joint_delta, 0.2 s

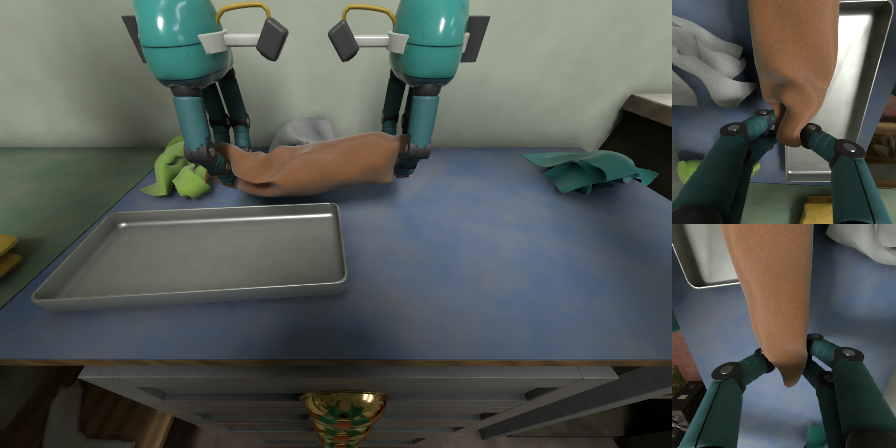R joints 82 42 -72 97 84 -87 71, 447 -77 908, 0 0 -100, 100 1 0, 0, tips 0 -6 143, 12 11 143, -12 5 148. L joints 116 46 -120 103 110 -51 65, 443 123 909, 1 0 -100, -100 1 -1, 1, tips 0 15 145, 12 -4 147, -12 -1 147. Torso joints 486. Base. Head 0 43. Camera 191 0 1048, 73 0 -68, 0 -100 0

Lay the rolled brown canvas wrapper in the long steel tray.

R500499500500500500500500t500513493i500495498m500481490 L500501500500500500499499t500481491i500516492m500515492 B500504500
